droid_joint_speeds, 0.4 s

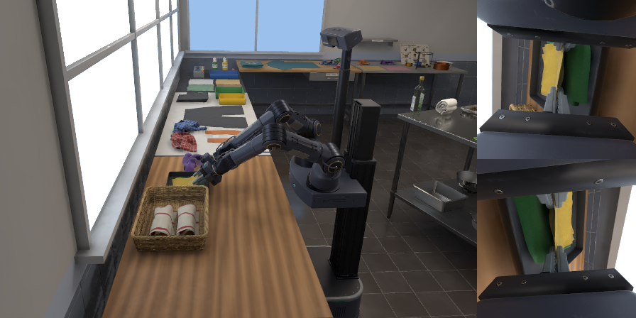R joints -52 76 -53 86 -45 -7 -5, 673 -18 40, 77 1 -64, 64 2 77, 3. L joints 11 59 28 92 -136 28 19, 673 75 43, 76 -21 -61, -63 -2 -77, 3. Torso joints 490. Base. Camera 616 1813 905, -8 -92 -39, -100 8 2

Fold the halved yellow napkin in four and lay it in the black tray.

[-0.04, 0.04, -0.05, 0.04, 0.05, -0.05, 0.01, 0.99, 0.02, 0.00, 0.02, 0.04, -0.05, 0.03, 0.03, 0.97, 0.000, 0.000, 0.000, 0.000]
